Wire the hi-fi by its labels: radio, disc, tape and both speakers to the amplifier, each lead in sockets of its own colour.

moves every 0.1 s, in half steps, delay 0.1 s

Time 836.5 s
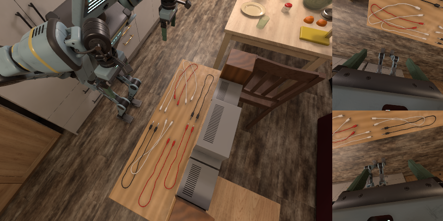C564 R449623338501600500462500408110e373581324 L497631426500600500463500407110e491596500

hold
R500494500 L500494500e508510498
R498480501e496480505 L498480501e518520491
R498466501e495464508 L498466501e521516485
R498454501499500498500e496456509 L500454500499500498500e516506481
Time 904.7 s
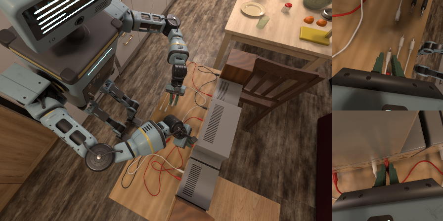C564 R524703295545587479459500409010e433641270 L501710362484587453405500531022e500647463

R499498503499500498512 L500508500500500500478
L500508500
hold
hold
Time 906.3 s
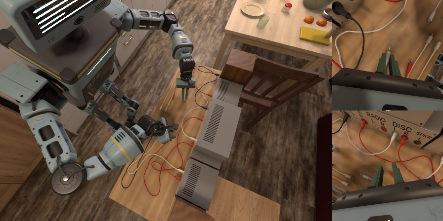C564 R498692309547587516533500406025e413632251 L522709371499587450400500501010e498644470

R432510535501434502500 L504508502
R432518535500434500500
R435526533500434500500 L500502500500500500511
R446536527501438502500 L500502500
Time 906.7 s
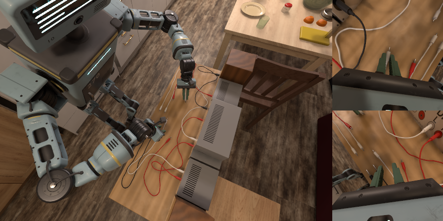C564 R483695316534586537574499433025e406633248 L522710372499587450400500501010e497645470

R457542522501446502500e502512503 L500500500
R473540514500462500500 L497490499
R486530507500478500500 L492478496
R492518503 L478462486500504500500
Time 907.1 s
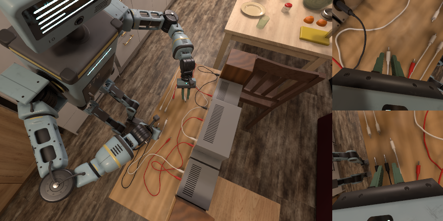C564 R476703319522586545590500457025e406636249 L521708371499587450400500501021e498644470

R496510501500496500500 L460456474500510500500e510482490
L443462464500516500500e514486481
L429476457500520500500
L421490452500522500500
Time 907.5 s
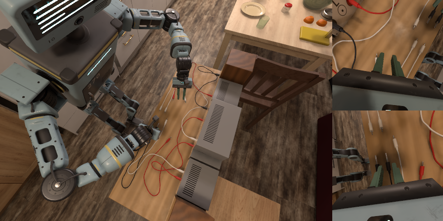C564 R476705320521586546591500459025e406636249 L510700364494587450401500511021e500642467

L420498451500524500500
L426510456500524500500
L438518463500522500500
L459520475500520500500
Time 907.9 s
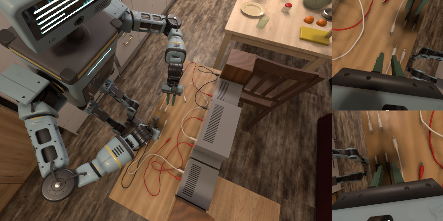C564 R476705319521586546591500459025e406636249 L494702354486587452404500529021e502646458

L475520485500516500500
L488514494500510500500
L495508496
L499502498500502500500
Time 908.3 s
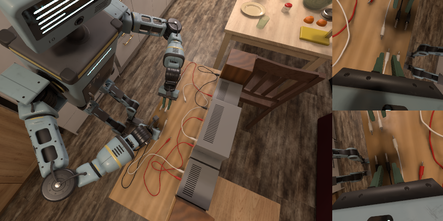C564 R476704320521586546591500459025e406636249 L490705352482587453407500536021e502648455

hold
hold
L500500500
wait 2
L501512502
L501524502500502500500e499504498
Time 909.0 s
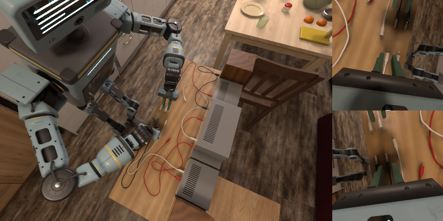C564 R476704320521586546591500459025e406636249 L490705352482587454407500537021e502648454

L500526500e498504497
L500520500
L500516500
L501512502500500500479
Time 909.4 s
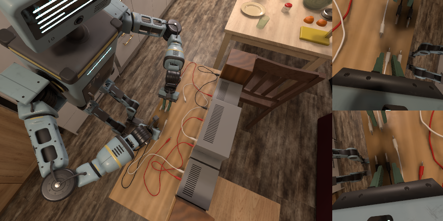C564 R476705319521586546591500459025e406636249 L490710352481587454407500538021e501649454

hold
hold
hold
hold
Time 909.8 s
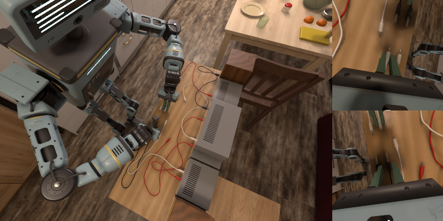C564 R476704320521586546591500459025e406636249 L490710353480586454408500538010e501649454

L506498498
L511484495502496499500
R502500499 L524462489500488500500
L539446483500476500500
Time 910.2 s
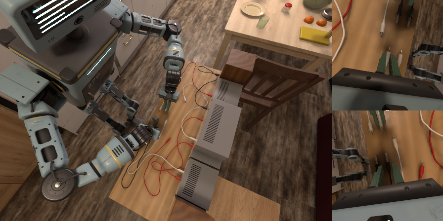C564 R476705319521586546591500459025e406636249 L492708352482587454407500536010e502648454

L557446480500464500500
L571450480500456500500
L580460496500452500500
L582466514499448498500e505478514
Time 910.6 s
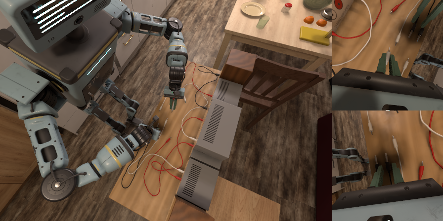C564 R476705319521586546591500458025e406636249 L505696348496587450400500508010e504644452

L581476534499446498500
L580484549500448500500
L575490560500448500500
L570494566500446500500
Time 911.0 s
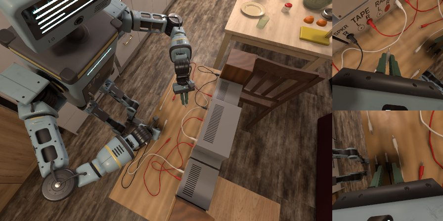C564 R476705319521586546591500458025e406636249 L523692356516587453405500469010e503641460

L568498570500446500500
L566498571500448500500e489490537
L564502572500448500500e490490531
L564508572500448500500e491496526
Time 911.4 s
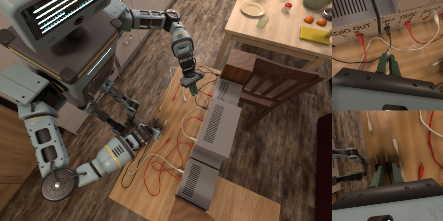C564 R476704319521586546591500458025e406636249 L538691372533587463425500434010e500639468

L561522567500450500500e491506518
L559532557500454500500e495512506
L552540533500468500500e499516488
L543544507500482500500e505518475
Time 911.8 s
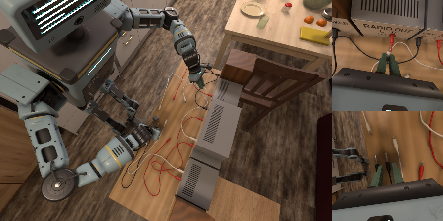C564 R476705319521586546591500458025e406636249 L551696385544587477453500412010e499641469

L534532493500490500500
L526518492
L515506494
L507502495
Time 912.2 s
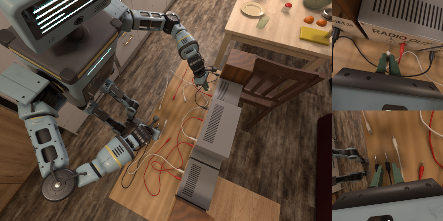C564 R476705319521586546591500458025e406636249 L558702384545587480459500409010e500643464

L503500498
L502500499
hold
hold
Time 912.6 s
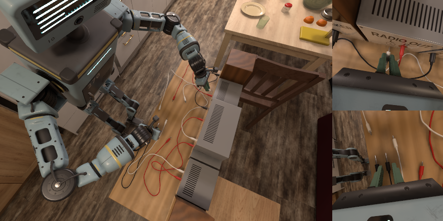C564 R476705319521586546591500459025e406636249 L559703384545587479459500409010e500644464

hold
L505500497
L510500493502500499500
L513500491
L514500493
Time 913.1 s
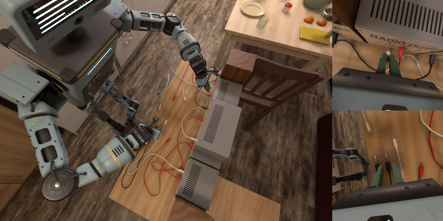C564 R476705319521586546591500458025e406636249 L560703383546587480459501409010e501644462

L517500493
L520500491
L524500489
L524500489
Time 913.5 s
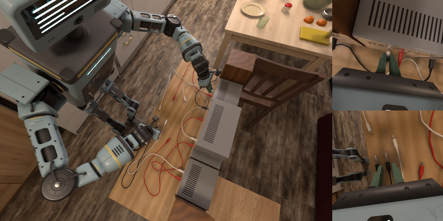C564 R476704320521586546591500459025e406636249 L563703381545587480459501409010e502644459

L519500492
hold
L515500494497500495500
hold
R503504501 L514500493
R503514501500504500500 L507500495
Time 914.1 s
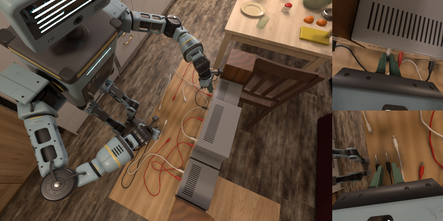C564 R475704320521586546591500459025e406636249 L564703381544588481459500409010e502644458

R503524501500506500500 L500500500
R502524499500504500500 L497500499
R500520500
R498514501
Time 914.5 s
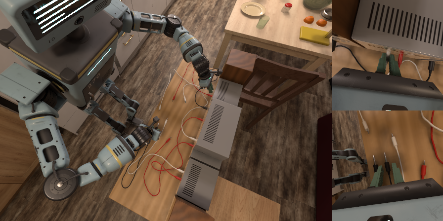C564 R476709320522587545590500456025e406639249 L564703381546587480459500409010e502644459

R500510500500500500475 L497498499500500500512
hold
hold
hold
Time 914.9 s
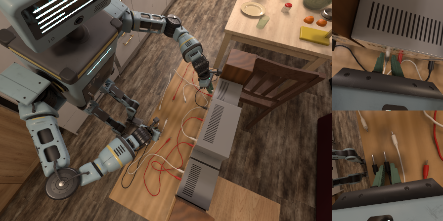C564 R476710320522586545590500456013e406639250 L563702381546587480459500409022e502644459

hold
R502494499 L496492501
R502480499498504501500 L484482501500502500500
R505460497500514500500 L463470496500510500500
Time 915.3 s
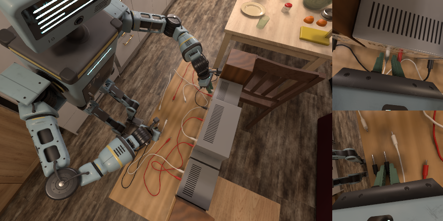C564 R476708320523587544589500455012e406638249 L562701381546587479459500409022e502644461

R510448490500528500500 L440464490500518500500e496480529
R518444483500542500500 L421466484500530500500
R525448476500552500500e493472490 L409476477500540500500
R533456467500558500500 L403484472501546502500
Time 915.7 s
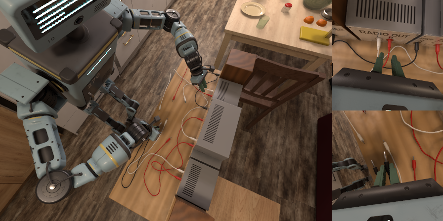C564 R480697316534587536573500431012e404633247 L546694378541586470440501420022e500640468

R540464460499560498500 L400490467501548502500
R544476455499562498500 L400494464500548500500
R546486454500562500500 L400498464500548500500e499496503
R548494453500562500500 L400500464501550502500
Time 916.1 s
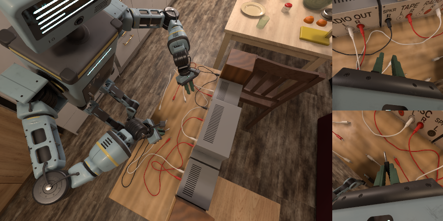C564 R489691307547587517535500406012e406632248 L524692371527587458416501446022e499640470

R548498453499562498500 L400504464501550502500
R548504453499562498500 L399510465500550500500
R544512455500562500500e538510523 L399512465498548501500
R539524461502560499500 L401518466499548503500
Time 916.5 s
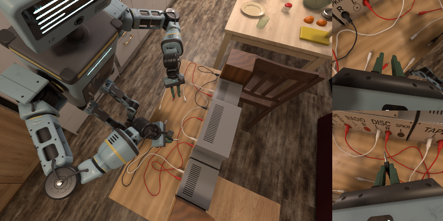C564 R499692296549587494489500401012e413635252 L501693363510587451402501481022e500642467

R535534466499554498500 L407526467501548502500
R532540473500538500500 L420534472500546500500
R532540480500522500500 L439538479500540500500e504514471
R529528485 L462536487500528500500e502510479
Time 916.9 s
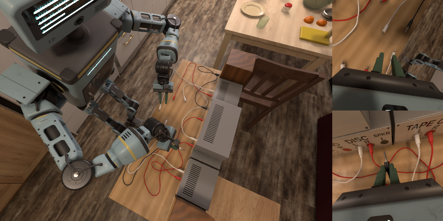C564 R507700290545587480460500408012e420640258 L484700357492587451401500515022e501646460

R524516489500504500500 L481528494500516500500
R514506493 L492520498
R509502499 L497510499500502500500
hold
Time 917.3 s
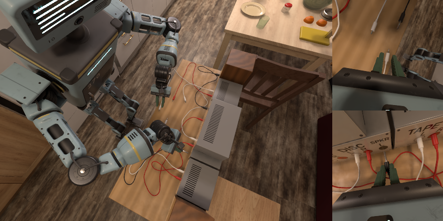C564 R510703288545587479458500409012e422641260 L481705356489587452403500523022e501648458

L500500500
hold
hold
L500500500
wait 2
R505500497
R511502495
R515502494
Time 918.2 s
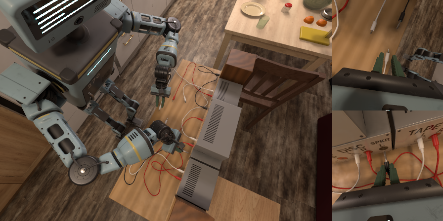C564 R511703288545587479458500409012e422641260 L481705356489587452403500523022e501648458

R517502493
R517500493
R517498493
R519498492
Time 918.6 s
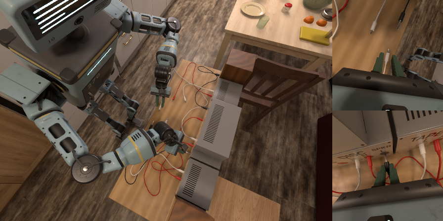C564 R515703286545587479458500409012e424641262 L481705356489587452403500523022e501648458

R520500491
R522498490e509492506
R522498490
R528498488
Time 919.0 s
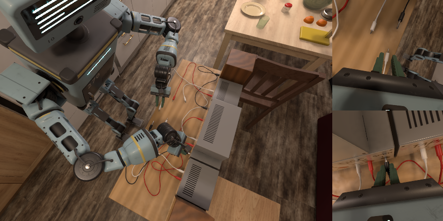C564 R517703285544588479458500409012e426640263 L481705356489587452403500523022e501648458

R531498486
hold
R515498494499498496500
hold
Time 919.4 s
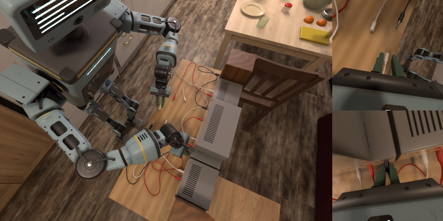C564 R520703284544588479458499409012e427640264 L481705356489587452403500523022e501648458

hold
R506498498 L503514501
R500498500 L501524502
R498498501 L501526502498498501500
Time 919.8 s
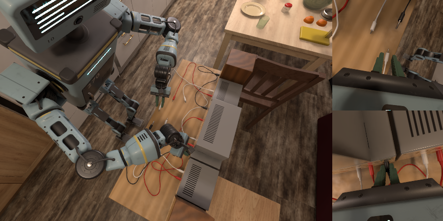C564 R520703284545587479459500409012e427640264 L481707356489587452403500523022e500649458

L501520502
L498514501500500500500
R499498503500500500512 L500510500502500499478
hold
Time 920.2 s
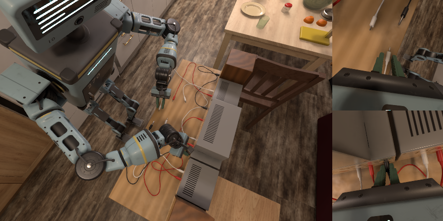C564 R520703284545587479459500409012e427640264 L481710356489586451403500522022e500650459

L498510501
R501502497
R501502497 L506508498
R496492501 L506498498
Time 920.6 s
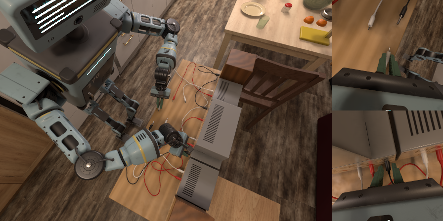C564 R519703284545587479459500409024e427640264 L480710357488587451403499522010e500650459

R487480506500498500500 L508484497499498498500
R472468519499488498500 L513456491499486498500
R456462531500476500500 L521436485500470500500
R444466539500462500500e458476461 L537436472501456502500e515482475
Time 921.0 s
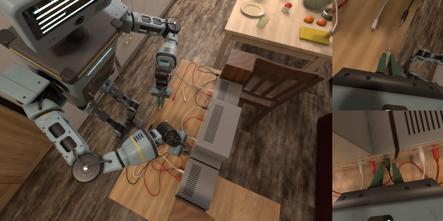C564 R515698287547586482465500406024e422638259 L483704355493587450401500515010e501648458

R439474545500450500500e453476460 L552444462500446500500e516486460
R433484551501442502500e450482462 L566456455500440500500
R431488555501438502500e451486468 L572470450500438500500
R429494556501436502500e455488473 L576484448500436500500
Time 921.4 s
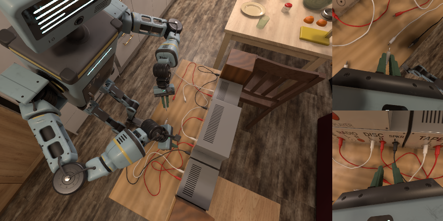C564 R501692298550587501502500400024e411634251 L495693347513587452404500474010e504646447

R429500556501436502500e461490478 L577492447499436498500
R428506557500436500500e466492482 L577500447499436498500
R428508557500436500500 L579504448500436500500
R429516556501436502500 L572520453500438500500
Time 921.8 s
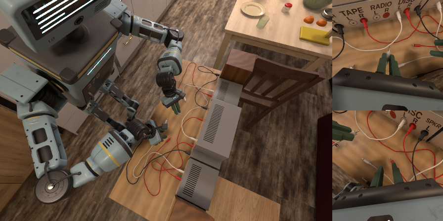C564 R485692310544586524548499412024e404632247 L512691335534587464427500432010e503648429

R433524554501436502500 L565534457499444498500
R441536545501440502500 L558544468499460498500
R453544535501448502500 L549544476500476500500
R471540522500464500500 L537534484500490500500
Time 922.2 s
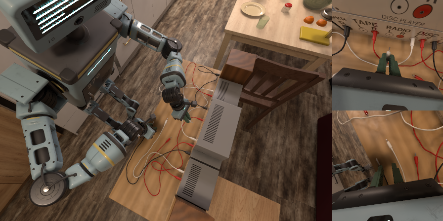C564 R472698321529586541582500443024e402634246 L526699327545587478456500410010e499652415

R485530513500478500500e508506504 L525520487e496496483
R492518506500490500500 L514508493500500500500
R498508501 L508502497
R500504500498500501500 L504502499
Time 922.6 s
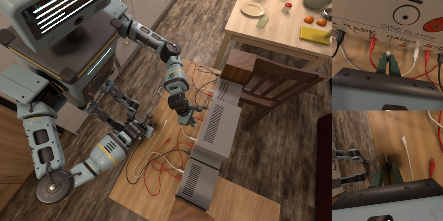C564 R468704323523586545589500455024e403636247 L531702324545587480459500409010e499651412

R500502500
hold
hold
hold
L504502499
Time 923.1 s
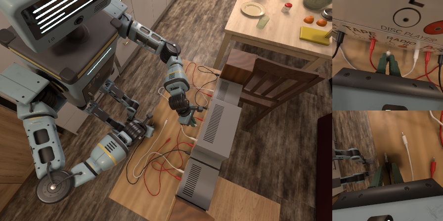C564 R468704323523587544589500455024e403636247 L531703324545587480459500409010e499651412

L509502496499498498500
L514500493
L516500491500500500500
L518498490
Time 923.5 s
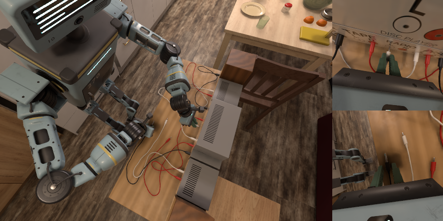C564 R468704323523587544589500455024e403636247 L534703323546587480459500409010e498651410

L520500491
L524500489
L524500489
L519500492
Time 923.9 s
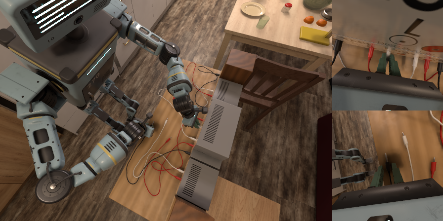C564 R468704323523587544589500455024e403636247 L536703322544587481459500409010e498650408

hold
hold
R500512500 L508500497
R498524501 L500500500
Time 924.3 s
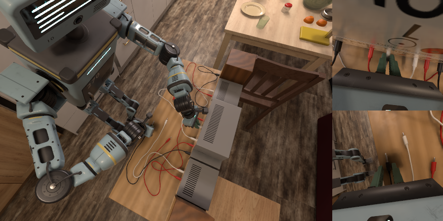C564 R468705323523587544589500455024e403636247 L536703322544587480459500409010e498650408

R498526501502502499500 L498500501
R500520500 L498500501
R500514500500500500500
R500510500500500500476 L498500501500500500512
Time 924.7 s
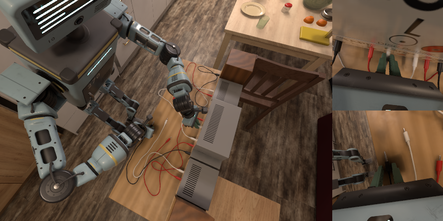C564 R468710323523586545589500454024e403639248 L536703322546587480459500409010e498651409

R500506500
hold
hold
R503502498 L500500500
